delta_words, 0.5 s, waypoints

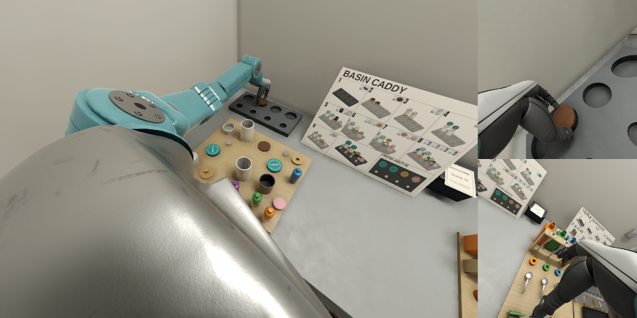R 536 337 -155, 1 100 0, 83 -1 56, 96, tips 15 -12 123, 21 106 124, 4 106 125. L 117 492 703, 0 100 0, -59 0 -81, 30, tips 16 -17 125, 15 -79 126, 6 -45 64. Base. Camera 538, 0 82 57, 100 0 0

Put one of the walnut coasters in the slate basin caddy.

R up 1 L left 1 down 5 cw 1 close 15t500495499i500506499m500500500
